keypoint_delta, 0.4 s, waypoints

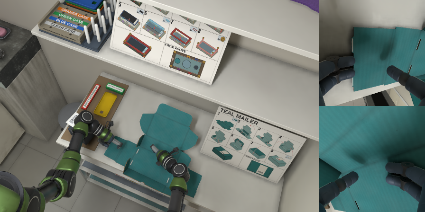R 59 1387 499, -24 87 43, 62 48 -62, 43, tips 0 -31 129, 12 30 130, -12 30 131. L -170 1391 547, 33 93 -15, 85 -36 -39, 50, tips 0 33 130, 12 -35 131, -12 -35 131. Base. Camera 1407, 4 87 50, 100 -5 0

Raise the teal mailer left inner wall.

R501515495491490507496499504t500499500i500501500m500509503 L495478503512484494543487479t500500500i500507499m500507499 B500500500
